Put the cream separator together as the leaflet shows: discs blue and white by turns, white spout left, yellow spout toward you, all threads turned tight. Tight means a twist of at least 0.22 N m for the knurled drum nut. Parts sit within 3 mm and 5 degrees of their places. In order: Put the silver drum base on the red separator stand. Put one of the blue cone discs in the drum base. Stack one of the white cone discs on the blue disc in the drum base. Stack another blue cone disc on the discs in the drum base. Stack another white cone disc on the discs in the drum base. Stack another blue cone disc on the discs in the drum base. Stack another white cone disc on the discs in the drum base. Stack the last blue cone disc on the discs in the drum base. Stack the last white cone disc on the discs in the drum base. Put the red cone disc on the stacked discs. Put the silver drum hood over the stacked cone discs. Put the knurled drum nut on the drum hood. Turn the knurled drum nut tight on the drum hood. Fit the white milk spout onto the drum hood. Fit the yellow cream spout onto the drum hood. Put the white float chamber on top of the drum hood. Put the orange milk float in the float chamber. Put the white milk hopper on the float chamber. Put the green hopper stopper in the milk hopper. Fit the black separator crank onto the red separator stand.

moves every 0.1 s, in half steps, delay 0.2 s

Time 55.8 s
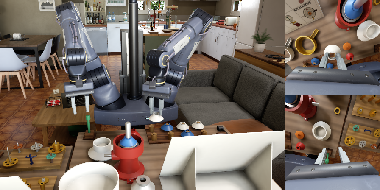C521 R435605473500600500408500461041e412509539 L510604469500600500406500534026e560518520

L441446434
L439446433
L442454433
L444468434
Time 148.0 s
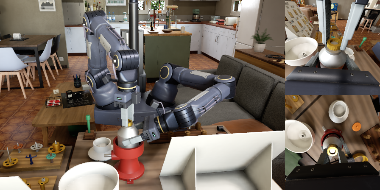C521 R486601441500600500554500584033e451516507 L482615441409541506507500600079e589583494

hold
R499500501500502500500
hold
hold
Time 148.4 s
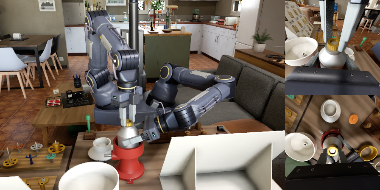C521 R486601441500600500567500574033e452516507 L482615441409541506507500600079e589583494

R499500501500500500513
hold
hold
hold
R500498503500496500500
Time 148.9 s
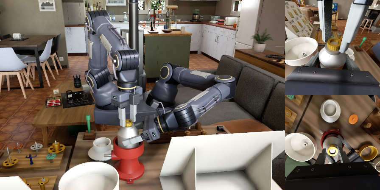C521 R485601441500600500567500574046e452516507 L482615441409541506507500600079e589583494

R500498503500474500500
R499498501500448500500
R499500501500424500500
R499500501500406500500
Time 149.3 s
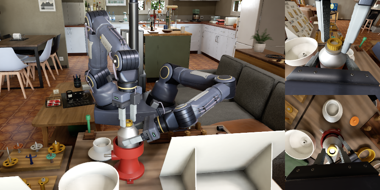C521 R486601441500600500552500586046e451517507 L482615441409541506507500600079e589583494

R499498501500398500500
R500498503500396500500
R500498503500398500500
R499500501500400500500
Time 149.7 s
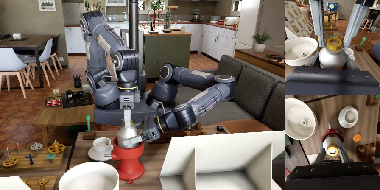C521 R486601441500600500479500598046e446517504 L482615441409541506507500600079e589583494

R499500501501400499500
R499498501500400500500
R499498501500400500500
R500498503500400500500e478512482
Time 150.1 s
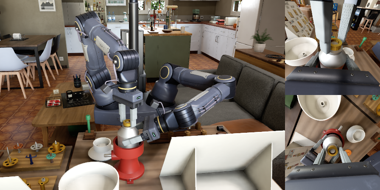C521 R486601441500600500417500556046e442519502 L482615441409541506507500600079e589583494

R499500501500398500500
R497500503500398500500
R500500503500398500500
R500498503500398500500
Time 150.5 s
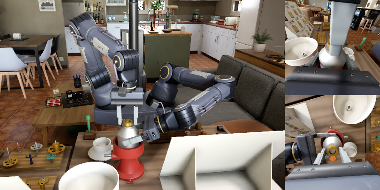C521 R485601441500600500402500482046e437521499 L482615441409541506507500600079e589583494

R499498501500398500500
R499498501500398500500
R499500501500400500500
R499500501500398500500
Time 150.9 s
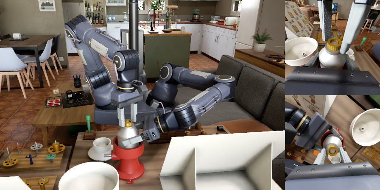C521 R485601441500600500442500418046e433523497 L482615441409541506507500600079e589583494

R500498503500398500500
R500498503500398500500
R499500501500398500500e481520482
R500500500500398500500
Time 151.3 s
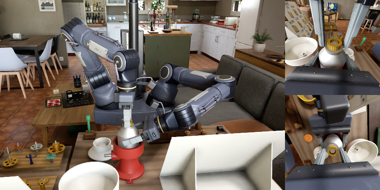C521 R485601441500600500515500401046e430526494 L482615441409541506507500600079e589583494

R499498501499398499500
R500498503499400499500
R500500503500400500500
R500500503500400500500
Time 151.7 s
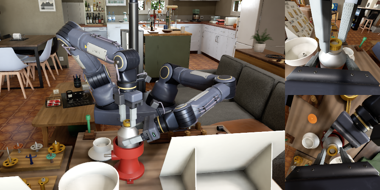C521 R485601441500600500574500432046e427529492 L482615441409541506507500600079e589583494

R499498501500418500500
R499498501500434500500
R500498500500464500500
hold
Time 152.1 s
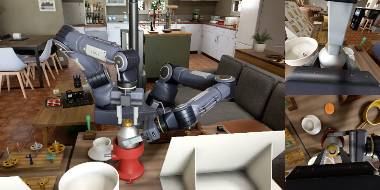C521 R485601441500600500600500499046e424532489 L482615441409541506507500600079e589583494

R500500503
R500500503499500499460
R499498501500500500460
R499498501500500500460
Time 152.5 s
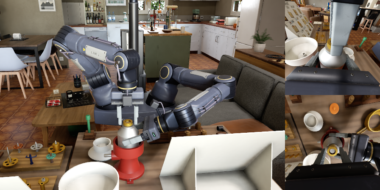C521 R486601441500600500600500505046e424532489 L482615441409541506507500600079e589583494

R500500503500500500461
hold
hold
R500500503500504500500
R500500503500528500500
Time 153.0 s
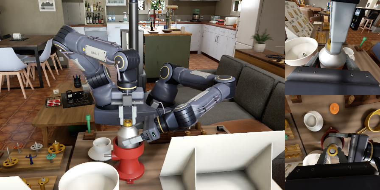C521 R485601441500600500600500505033e424532489 L482615441409540506507501600079e589583494

R500500503500556500500
R500500503500582500500e509492505
R500500503500598500500
R500500503500606500500
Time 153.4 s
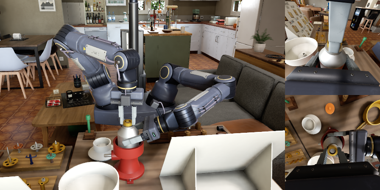C521 R485601441500600500597500475033e425531490 L482615441409540506507501600079e589584494

R500500503500608500500
R500500503500608500500
R500500503500610500500
R500500503500610500500
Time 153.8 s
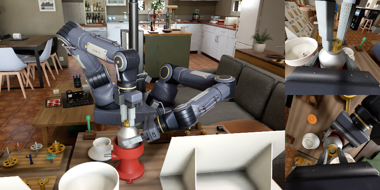C521 R485601441500600500550500413033e429527493 L482615441409540506507501600079e589584494

R500500503500608500500
R499500501500608500500e516492506
R499500501500608500500
R499500501500610500500
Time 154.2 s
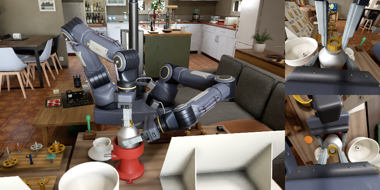C521 R485601441500600500470500405033e432524496 L482615441409540506507501600079e589584494

R500500503500610500500
R500500500500608500500
R499500501500610500500
R499500501500608500500
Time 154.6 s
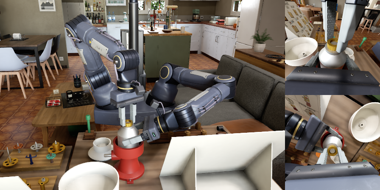C521 R485601441500600500409500458033e437521499 L482615441409540506507501600079e589584494

R499500501500610500500
R499500501500608500500
R499500501500610500500
R499500501500608500500e517498505
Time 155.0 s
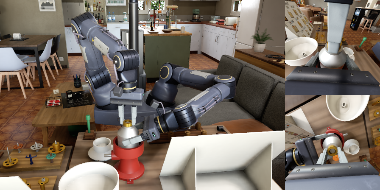C521 R486601441500600500408500539033e441519502 L482615441409541506507500600079e589583494

R499500501500608500500
R499500501500590500500
R499500501500570500500
R499500501500544500500
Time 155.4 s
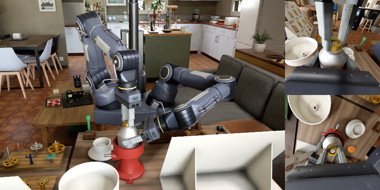C521 R486601441500600500462500592033e445518504 L482615441409541507507500600079e589584494

hold
hold
hold
R500500503500536500500
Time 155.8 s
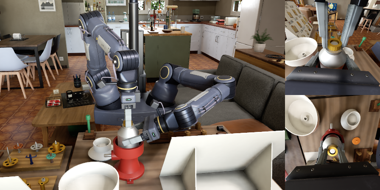C521 R485601441500600500487500599033e446518504 L482615441409541507508500600079e589584494

R500500503500566500500
R501500501500550500500
R499500501500518500500
hold
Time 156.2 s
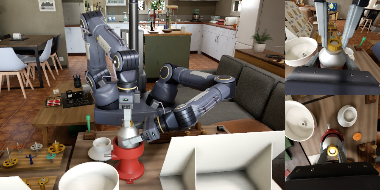C521 R486601441500600500511500599032e448517505 L482615441409541506507500600079e589584494

hold
R499500501500536500500
R499500501500564500500
R499500501500548500500
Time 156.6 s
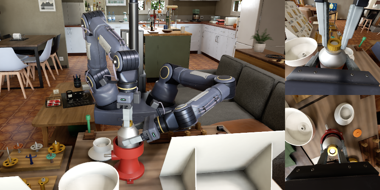C521 R486601441500600500521500598031e449517506 L482615441409541507508500600079e589584494

R499500501500522500500
hold
hold
R499500501500504500514 L499502501500496500521
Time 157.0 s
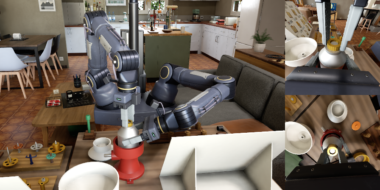C521 R486601441500600500546500589033e450517506 L483615441409541508509501600079e589584494

hold
hold
hold
hold
hold
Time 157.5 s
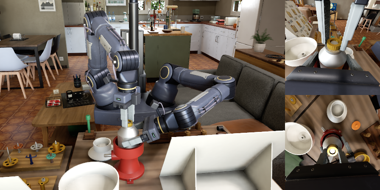C521 R486601441500600501547499588047e451517506 L482616441409541507508500600100e589584494

hold
hold
R499478501497498500500 L518490501
R497458503499492499500 L540480498
R490448505500480500500 L562466498501500499500
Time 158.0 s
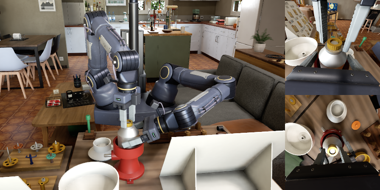C521 R486601441500600500547500588047e450517507 L483615441409541506507500600100e590583495

R480448504500470500500 L576458497500500494460
R465460506500466500500 L581450498499496483460
R448474506500462500500 L584450501499494472460
R432492508500460500500 L591476508500494465500
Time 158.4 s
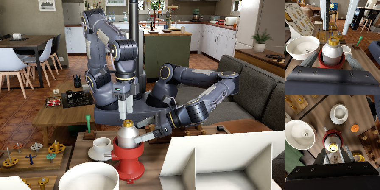C521 R483590441500600500532500595047e445514510 L498608440410544505506500600100e596575502

R424504509500462500500 L599508510501494466460
R418510509500462500500 L608526513500496467460
R417512510500462500500 L604534514502496469464e520476535
R417512510500464500500 L603536516503496470500
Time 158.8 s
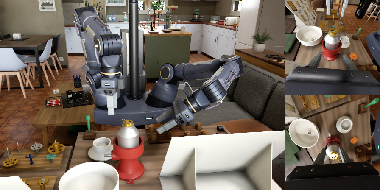C521 R468589442500600500502500600047e435513513 L519605441424564501501499600057e601561511

R417512510500464500500 L604536514500496470500
R417512510500462500500 L607536514500494470500
R415512509499462501500 L607536517502494469500
R418510509499462501500 L605534516502496469500
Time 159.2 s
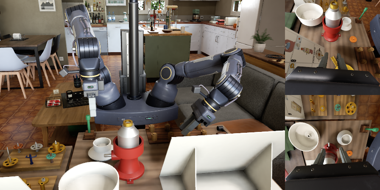C521 R449592444501600500474500597047e426512517 L542613444440580500497498600028e604555519

R417512510501462501500 L608534516502496469500
R417512510501462501500 L608534516502494469500e506490520
R417512510500462500500 L607532514502494469500
R417510510500462500500 L608532516502496469500
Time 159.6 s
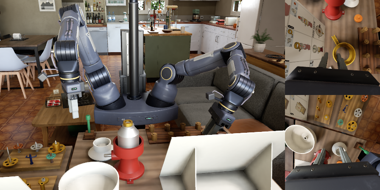C521 R431595445500600500448500585047e420512520 L566621448460592499493498600028e605551525

R417512510500462500500 L608532516500496470500
R418512509500462500500 L604532514500494470500
R418512509499462501500 L601534514502494469500e503502506
R427518509499464501500 L571538511500496473500
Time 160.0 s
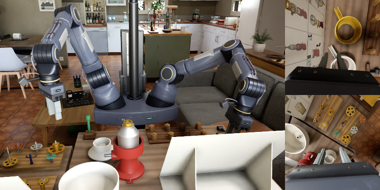C521 R413598447501600500425500567047e415513521 L590628451481598499488499599028e606550528

R438524508500464500500 L543540507501498479500
R461526504500472500500 L517528505501498487500
R485524502500482500500 L504510501
R497516503
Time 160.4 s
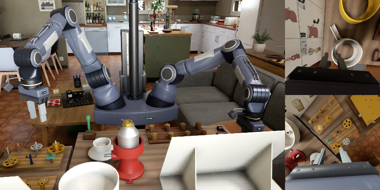C521 R398602448501600500410500544047e411515520 L604637453499600500485500599028e606551527

R500506503499498501500 L499498501
hold
R499496501500500500500
R499498501
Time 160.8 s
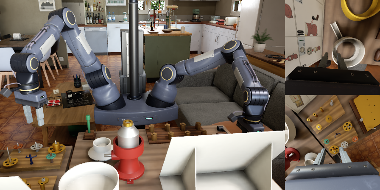C521 R398605448500600500408500539047e411515519 L604637453500600500485500599028e606551527

L499502501
L499510501500502500500
L499520501
L499530501
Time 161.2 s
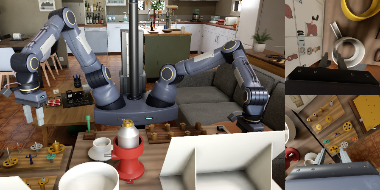C521 R397605448500600500408500539047e411515519 L604638453500600500485500599028e606551526

L500534503
L500532503500502500500
L499522501
L499510501
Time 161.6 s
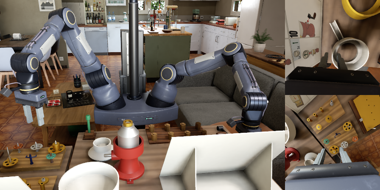C521 R397605448500600500408500539047e411515519 L604645453500600500486500599028e607555525

hold
hold
L499500501500500500472
hold
hold
